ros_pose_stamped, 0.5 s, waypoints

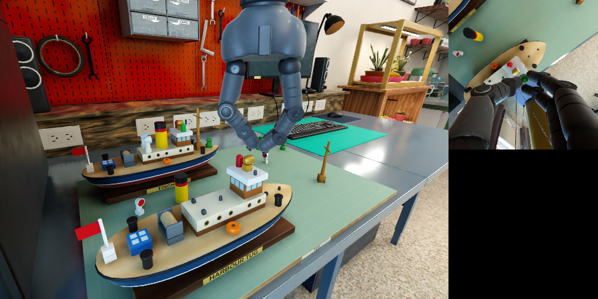R 567 -132 1066, 1 -8 -100, -56 -83 6, 0, tips 0 -12 176, 15 15 178, -15 7 176. Camera 300 76 1174, 82 -44 -36, -47 -88 3
pose: {position: {x: 0.5665, y: -0.1319, z: 1.0665}, orientation: {x: 0.956, y: -0.290, z: 0.017, w: 0.038}}
gripper: {position: 0.0005}
thumb: {thumb_x: 0.0000, thumb_y: -0.0122, thumb_z: 0.1761}
index: {index_x: 0.0152, index_y: 0.0148, index_z: 0.1780}
middle: {middle_x: -0.0152, middle_y: 0.0067, middle_z: 0.1761}

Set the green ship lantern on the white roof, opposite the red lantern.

pose: {position: {x: 0.5583, y: -0.1195, z: 1.0439}, orientation: {x: 0.957, y: -0.288, z: 0.012, w: 0.034}}
gripper: {position: 0.0000}
thumb: {thumb_x: 0.0000, thumb_y: -0.0080, thumb_z: 0.1748}
index: {index_x: 0.0152, index_y: 0.0075, index_z: 0.1753}
middle: {middle_x: -0.0152, middle_y: 0.0064, middle_z: 0.1759}
